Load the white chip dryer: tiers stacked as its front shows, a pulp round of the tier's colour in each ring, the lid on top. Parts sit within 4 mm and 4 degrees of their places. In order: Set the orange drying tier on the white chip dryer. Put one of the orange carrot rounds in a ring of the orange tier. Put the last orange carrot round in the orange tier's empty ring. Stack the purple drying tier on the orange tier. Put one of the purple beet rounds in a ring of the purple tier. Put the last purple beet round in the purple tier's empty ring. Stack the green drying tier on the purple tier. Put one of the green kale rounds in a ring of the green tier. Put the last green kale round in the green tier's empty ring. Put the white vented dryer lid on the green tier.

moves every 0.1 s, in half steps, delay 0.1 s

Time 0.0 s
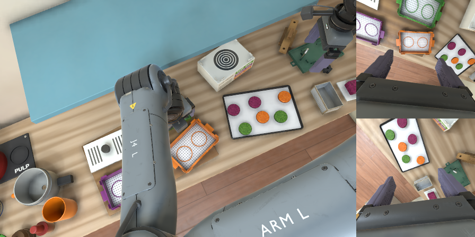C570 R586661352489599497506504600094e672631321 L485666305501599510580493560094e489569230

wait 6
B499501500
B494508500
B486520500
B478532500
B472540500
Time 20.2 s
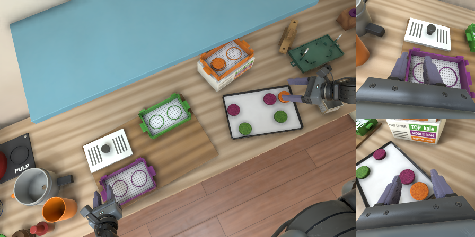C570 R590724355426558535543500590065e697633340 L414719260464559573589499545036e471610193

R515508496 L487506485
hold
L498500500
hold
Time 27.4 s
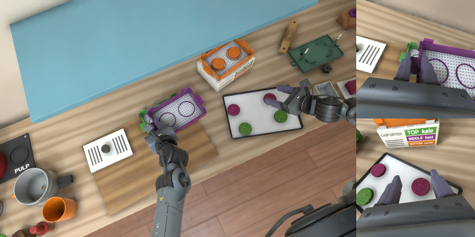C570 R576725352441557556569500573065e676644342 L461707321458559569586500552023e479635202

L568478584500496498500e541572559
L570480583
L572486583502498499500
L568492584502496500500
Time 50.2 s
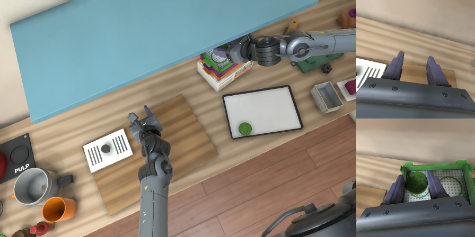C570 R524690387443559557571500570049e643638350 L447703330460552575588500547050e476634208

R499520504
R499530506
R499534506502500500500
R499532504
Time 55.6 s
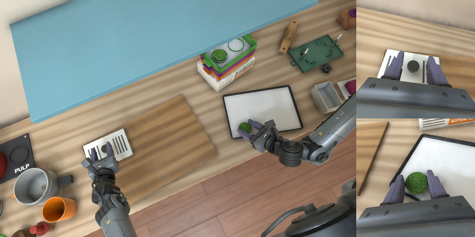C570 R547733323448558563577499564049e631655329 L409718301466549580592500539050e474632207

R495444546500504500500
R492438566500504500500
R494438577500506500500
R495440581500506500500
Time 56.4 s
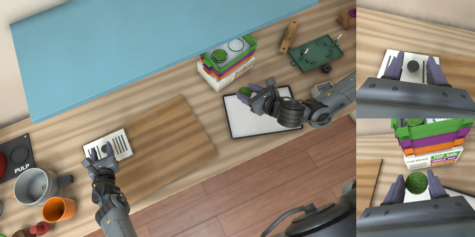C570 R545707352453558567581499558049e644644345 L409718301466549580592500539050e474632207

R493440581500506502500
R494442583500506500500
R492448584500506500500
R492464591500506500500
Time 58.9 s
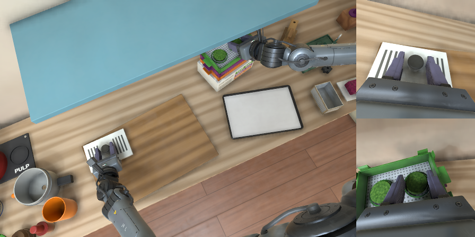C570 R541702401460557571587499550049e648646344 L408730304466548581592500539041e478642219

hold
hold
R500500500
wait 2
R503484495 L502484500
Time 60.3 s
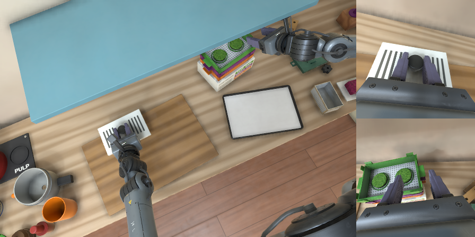C570 R559689396454557568582499557057e669642346 L431714321462549579590501543033e476635208

R602504496498486501500e608468479 L580460562500496500500
R598512495498486500500 L583462563502496500500
R588514494500488500500 L584462561502496499500
R564512497500490500500 L582460561500496498500
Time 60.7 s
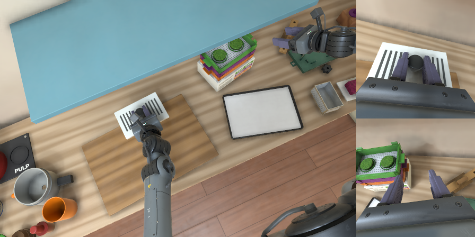C570 R581690394447558562576500565057e693635341 L449705334460548578589500546033e478638210

R542510498500494500500 L582462561500496500500
R518504500 L580460562
R506502499500498500500 L581460563500496500500
L581460563500496500500
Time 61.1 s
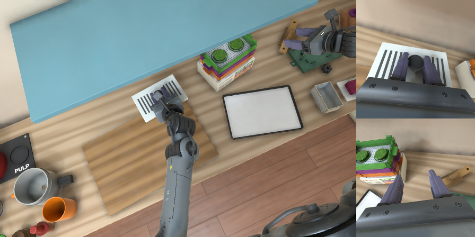C570 R589692394444557560573500568057e702630339 L467697347458549576588500548033e483646217

R500500502 L583460563502496500500
L584464561502496500500
L584466561500496500500e547536577
L585476564500496500500
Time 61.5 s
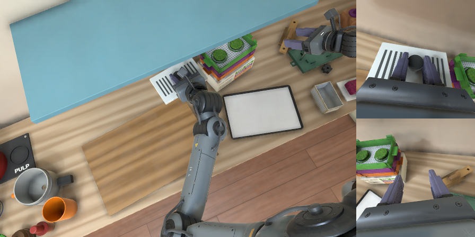C570 R589692394444558559573500569057e703630339 L486688361455548575586500551033e490655231

L587486564500496500500
L589494565500496500500e532502605
L589498567500496500500e522484612
L585500566500496500500e536482607
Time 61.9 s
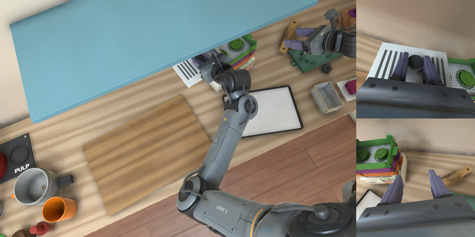C570 R589692394444558560573500569057e703630339 L506686375453549574584500554033e500659252

L587500564500496500500e545480602
L586502560500496500500e558482592
L577502558500496500500
L560502543
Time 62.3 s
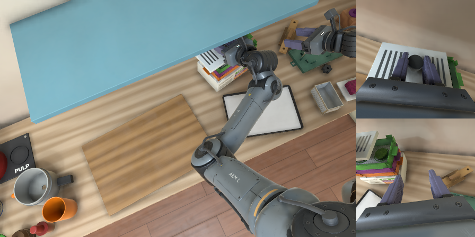C570 R589692394444557560573500569057e703630339 L525686390450548572582500557033e510655274

L539500528
L516500512
L505500503
L500500500500498500500
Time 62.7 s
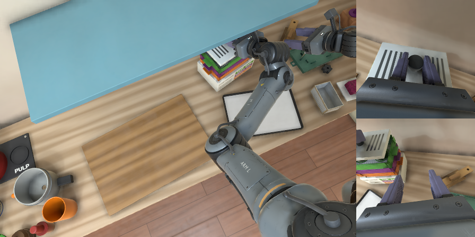C570 R589692394444558560573500569057e703630339 L532686395450548572582500557033e519654282

hold
hold
L500510498502502500500
L500520498
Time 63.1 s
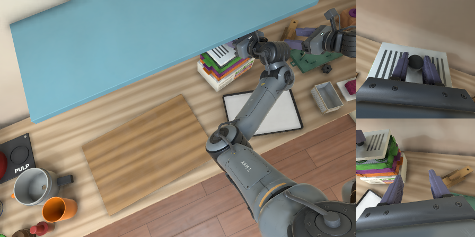C570 R589692394444558560573500569057e703630339 L532686395449548571582500558033e520653283

L500524498
L500520500500500500515
L500512500
L500506500
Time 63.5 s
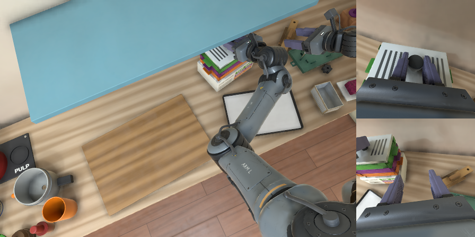C570 R589692394444558560573500569057e703630339 L532691395450548572582500557033e521655281

hold
hold
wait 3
L510498486
L519496472
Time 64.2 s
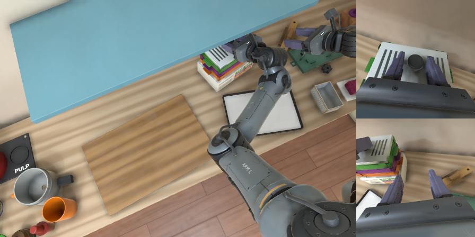C570 R589692394444558559573500569057e703630339 L532692395450548572582500557048e521655281

L526496459
L524494450
L508490440498502500500e462492489
L488486431497504497532e430476491
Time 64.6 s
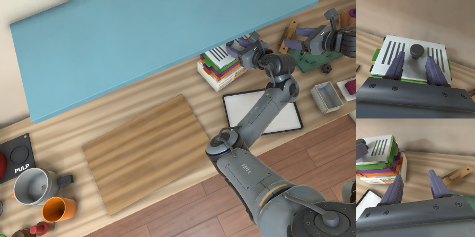C570 R589692394444558559573500569057e703630339 L537690386450548572582500557048e519655279

L468486420497504497500e407460494
L458488412497504497500e400446496
L458494418494504499500e412440499
L464500428496504499500e419424513
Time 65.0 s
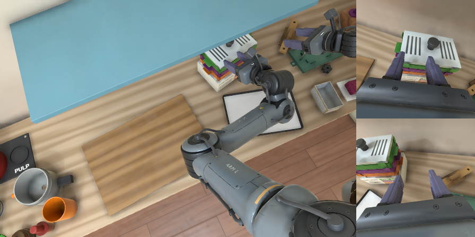C570 R589692394444558559573500569057e703630339 L532688369454550573584499554048e501647278

L469504441497504497500e437416522
L472504456e456434518
L484502473e479462511
Le492484506
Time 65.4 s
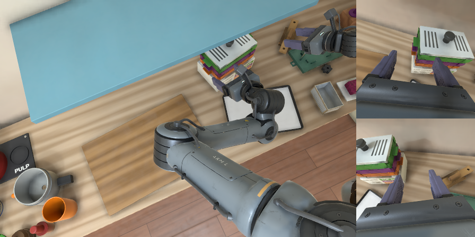C570 R589692394444557559573500569057e703630339 L525688355457553573586499551080e487632281

L500500500
hold
hold
hold
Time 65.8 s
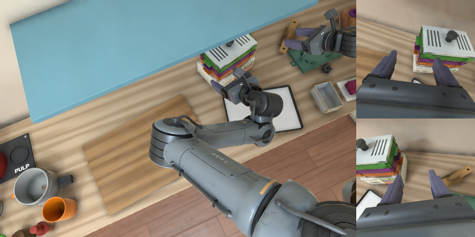C570 R589692394444558559573500569057e703630339 L524688354457553573586499552080e486630282

hold
hold
hold
hold
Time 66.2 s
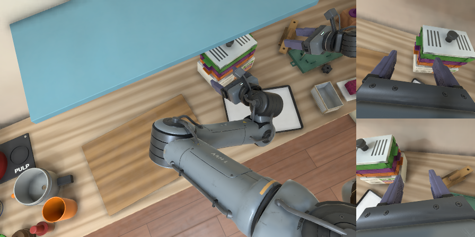C570 R589692394444558559573500569057e703630339 L524688354456553573586499552080e486630282

hold
hold
hold
hold
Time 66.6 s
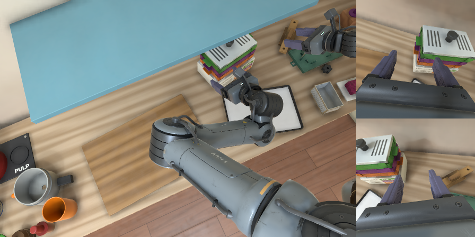C570 R589692394444558559573500569057e703630339 L524688354456553573586499552080e486630282

done
